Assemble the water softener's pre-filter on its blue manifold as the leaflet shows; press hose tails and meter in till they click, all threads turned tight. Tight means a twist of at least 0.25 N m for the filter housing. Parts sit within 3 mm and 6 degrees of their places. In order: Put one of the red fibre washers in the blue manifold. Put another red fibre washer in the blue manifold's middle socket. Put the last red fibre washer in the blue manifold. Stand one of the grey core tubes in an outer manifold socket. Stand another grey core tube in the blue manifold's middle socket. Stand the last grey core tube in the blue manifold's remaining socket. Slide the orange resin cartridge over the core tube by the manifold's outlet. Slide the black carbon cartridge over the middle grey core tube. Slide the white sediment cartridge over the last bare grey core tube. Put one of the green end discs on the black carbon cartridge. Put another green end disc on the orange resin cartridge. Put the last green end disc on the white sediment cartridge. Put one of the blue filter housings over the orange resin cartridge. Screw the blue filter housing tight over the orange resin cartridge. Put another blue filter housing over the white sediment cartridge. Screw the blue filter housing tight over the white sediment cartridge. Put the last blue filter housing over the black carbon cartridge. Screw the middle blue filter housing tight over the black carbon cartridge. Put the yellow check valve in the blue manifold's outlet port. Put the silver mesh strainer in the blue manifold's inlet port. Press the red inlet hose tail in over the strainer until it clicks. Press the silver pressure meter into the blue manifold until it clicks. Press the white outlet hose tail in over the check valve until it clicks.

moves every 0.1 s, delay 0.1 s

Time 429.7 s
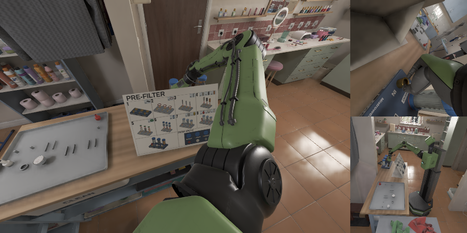C548 R501621398491597523409502458012t515528624i515565625m507545563r490543556e549533346 E451548

Ri500503500m500498507r500499505
Rt500499500m500499507r500499505
Rm499501506r500499504
Rr500498504
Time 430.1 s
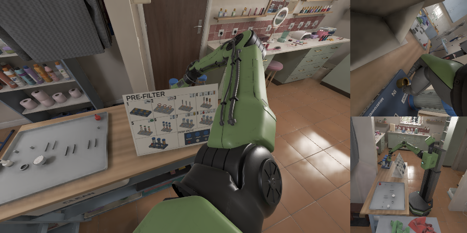C548 R501621398491597523409502458015t515525624i515569625m507543571r490542562e549533346 E451548

Rm500500502
Rt500499500m500500502
Rr500500501
hold
R500497500500498500500
R500492500500495500500
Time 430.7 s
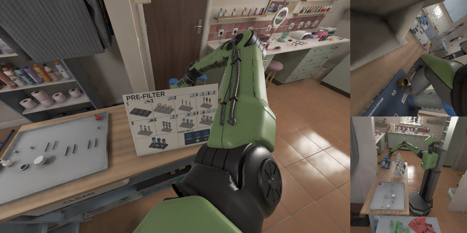C548 R501621399491597523409502458017t515524624i516569625m506543574r490540566e549533346 E451548

R500488500500492500500
R500488500500492500500
R500491500500494500500
hold
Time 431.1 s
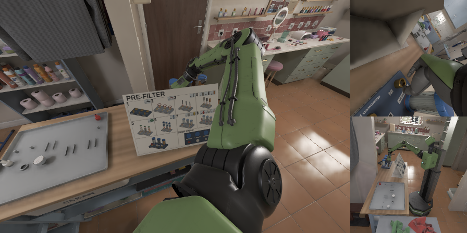C548 R501617399489597522414502449017t515524624i516569625m506543574r490540566e547532346 E451548

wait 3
Ri499501500
Rt500496501i500506501m500500504
Rt499485502i502516502m499504521
Rt500473501i505527501m498527543
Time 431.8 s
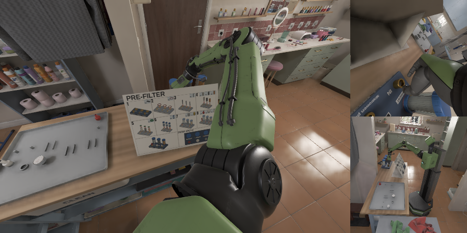C548 R501616399488597522415502448021t515522624i515573626m506543577r490540566e547532346 E451548

Rt500470498i507528498m499552544
Rt501478497i506519497m501552527
Rm502538507
hold
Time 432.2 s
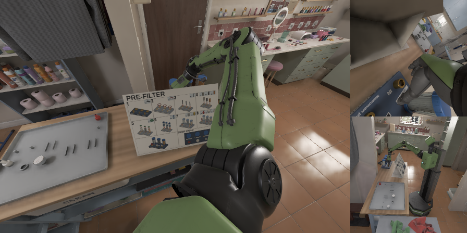C548 R501616399488597522415502448088t515492624i522602625m505589625r490540566e547532346 E451548

Rt500499500
hold
Rm500501500
R499499499499501500500t500504501i500494501m500496500
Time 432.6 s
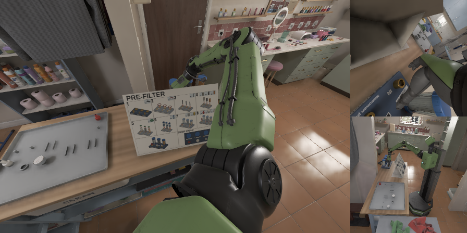C548 R501616399488597522415502448096t515488623i523605624m506606625r490540566e547532346 E451548

R496499499497505499500t500511501i500486501m500488500
R492498498495510498500t500511501i500487500m500488500
R489497498494513498500t500513500i501489500m500488500
R489497498494514498500t500512500i501489500m500488500
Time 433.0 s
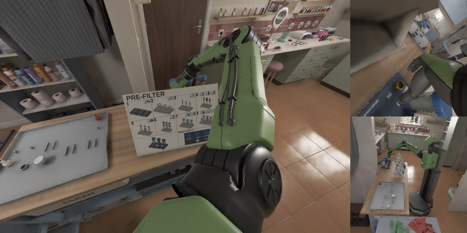C548 R499616398492598518410501457079t515499624i523591625m506594625r490540566e546531346 E451548

R489497499495514499500t500512500i500488500m500488500
R488497500495514499500t500513500i500489500m500488500
R488497500495515499500t500505500i500499500m500498500
R488497501495515499500t501519497i499492499m500491498r500500498
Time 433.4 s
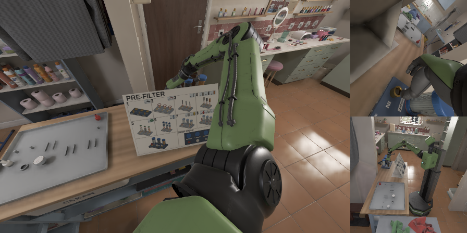C548 R493614397498599510402500479049t515515624i524578626m506579625r490540566e544528346 E451548

R489497501496514500500t500503500i500498500m500496500r501500500
R490498501497511500500t500504500i500496500m500497500r501500500
R494499500498506500500t499495501i500501500r500500501
Ri500501500
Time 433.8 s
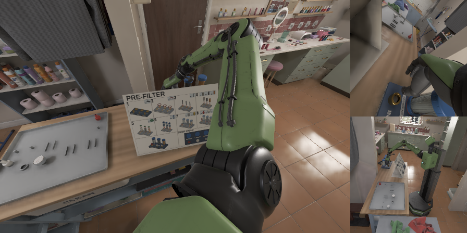C548 R490614398500600506400500495039t515521624i524574625m506576625r491540566e543527346 E451548

hold
hold
Rt500499500 B500500503
B500500512
B500500525
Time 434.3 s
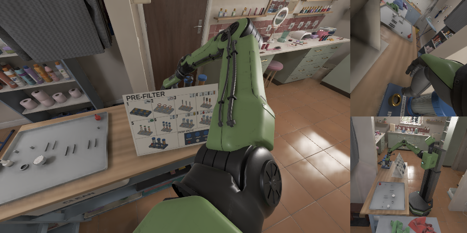C548 R490614397500600506400500495042t515519624i524575625m506576625r490540566e542527346 E451548

R498500500500500500500 B500500539
B500500550
B500500560
R499499500 B500500568
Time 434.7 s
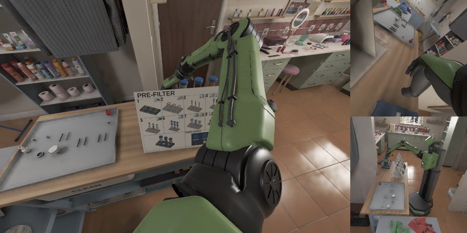C548 R489614397500600506400500495042t515518624i524575625m506576625r490540566e543527346 E451548

B500500574
B500500577
R499500499 B500500578
R499500499 B500500577
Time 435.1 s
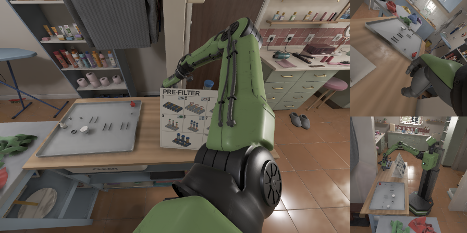C548 R489613397500600506400500495042t515518624i524575625m506576625r490540566e543527346 E451548

B500500573
B500500566
B500500558
R501500500 B500500548
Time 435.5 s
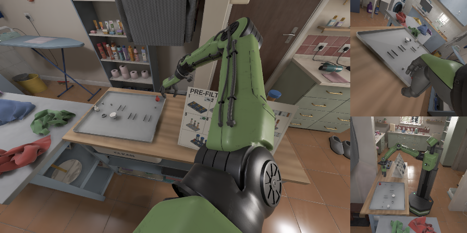C548 R489613397500600506400500495042t515518624i524575625m506576625r490540566e540526347 E451548

B500500537
B500500524
R501500500 B500500510
R502500501
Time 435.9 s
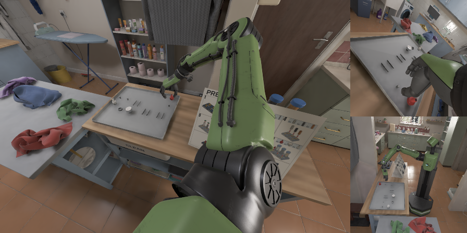C548 R489614397500600506400500495042t515518624i524575625m506576625r490540566e543527346 E451548

hold
hold
hold
hold
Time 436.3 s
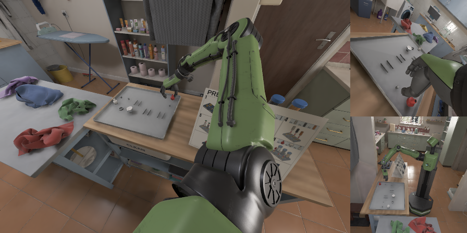C548 R490614398500600506400500495042t515518624i524575625m506576625r490540566e543527346 E451548

R502501511503506500500
R504502523506512499500
R504502528507515499500
R504501529508516499500
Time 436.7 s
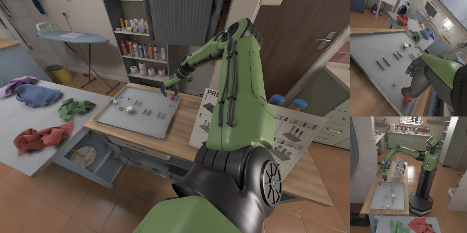C548 R491614402501600510400501504042t515518624i524575625m506576625r490540566e543527346 E451548

R504502528509515499500
R504503525509513498500
R502507517507512499500
R501510509505511499500
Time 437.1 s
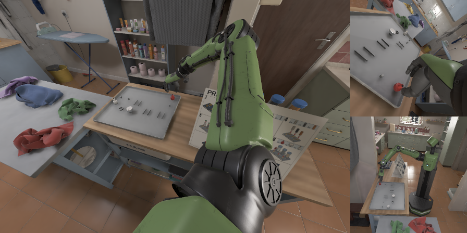C548 R493615414506598521403501525042t515518624i524575625m506576625r490540566e541528347 E451548

R500508504502507499500
R500503501
hold
R500501500
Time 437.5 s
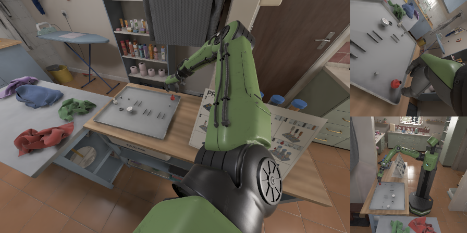C548 R493618417510597524407501536042t515518624i524575625m506576625r490540566e539528347 E451548

hold
hold
hold
hold
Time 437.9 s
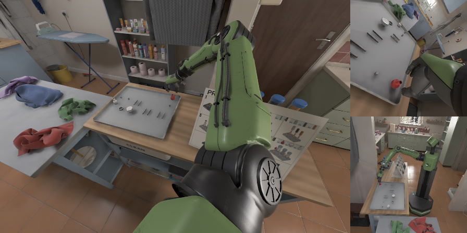C548 R493618417510597524406501535042t515518624i524575625m506576625r490540566e539528347 E451548

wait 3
R499507500500506500500
R498513500500511500500
R498517500501512500500
R498517500501512500500
